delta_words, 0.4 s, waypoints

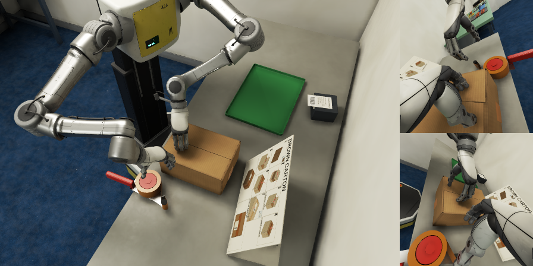R -173 1030 604, -1 100 -5, 86 3 51, 85, tips 9 -10 133, 25 91 135, 6 92 136, -11 93 131. L -101 1062 758, 0 100 -1, -11 1 99, 67, tips 12 -9 134, 25 -92 136, 6 -93 135, -11 -94 131. Base. Camera 1992, -1 80 60, 100 1 0

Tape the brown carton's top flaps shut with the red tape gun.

R left 81 down 16 near 7 tipnear 5 ccw 18 tipleft 10 close 32t501518502i499489500m500494500r500496500 L right 1 down 10 tipaway 1 open 2t500498500i501496500m500496501r500499500 B500500500
